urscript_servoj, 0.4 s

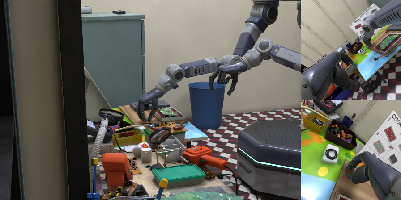R joints -18 44 8 40 -18 -43 19, 694 -70 354, 10 0 -99, 99 0 10, 4, tips 16 37 124, 23 55 125, 7 58 125, -10 41 58, -21 41 52. L joints 79 42 -111 129 4 -64 44, 430 132 508, 30 -7 -95, -93 20 -31, 57, tips 15 -10 124, 23 -83 125, 6 -83 125, -10 -41 66, -21 -39 59. Torso joints 169. Base. Camera 1129 1888 903, -22 -95 -23, -97 23 -2
servoj([-0.3099, 0.7691, 0.1394, 0.7066, -0.3220, -0.7438, 0.3263]) # right
rq_move(243) # right
set_thumb([0.016, 0.037, 0.124]) # right
set_index([0.023, 0.055, 0.125]) # right
set_middle([0.007, 0.058, 0.125]) # right
set_ring([-0.010, 0.041, 0.058]) # right
set_little([-0.021, 0.041, 0.052]) # right
servoj([1.3745, 0.7342, -1.9439, 2.2576, 0.0753, -1.1164, 0.7682]) # left
rq_move(103) # left
set_thumb([0.015, -0.010, 0.124]) # left
set_index([0.023, -0.083, 0.125]) # left
set_middle([0.006, -0.083, 0.125]) # left
set_ring([-0.010, -0.041, 0.066]) # left
set_little([-0.021, -0.039, 0.059]) # left
set_torso([0.169])
set_base([0.000, 0.000, 0.0000])

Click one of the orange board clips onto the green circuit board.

servoj([-0.3224, 0.7285, 0.1427, 0.8547, -0.2918, -0.8439, 0.2904]) # right
rq_move(255) # right
set_thumb([0.017, 0.053, 0.117]) # right
set_index([0.022, 0.047, 0.122]) # right
set_middle([0.006, 0.048, 0.120]) # right
set_ring([-0.011, 0.042, 0.057]) # right
set_little([-0.021, 0.042, 0.051]) # right
rq_move(102) # left
set_thumb([0.015, -0.011, 0.124]) # left
set_index([0.023, -0.082, 0.125]) # left
set_ring([-0.010, -0.041, 0.065]) # left
set_base([0.000, 0.000, 0.0001])
